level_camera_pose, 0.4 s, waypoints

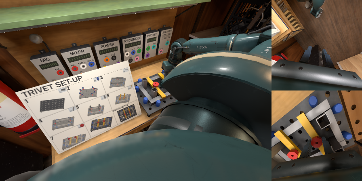R 207 446 499, 0 100 0, 98 0 18, 35. L -386 331 -151, 0 100 1, -25 1 -97, 36. Base. Head -49 48. Camera 549, 0 75 67, 100 0 0
R552612375500600500598500518035 L403583212500600501475501403036 B500500500 E500500

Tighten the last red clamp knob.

R551611375500600500599500516049
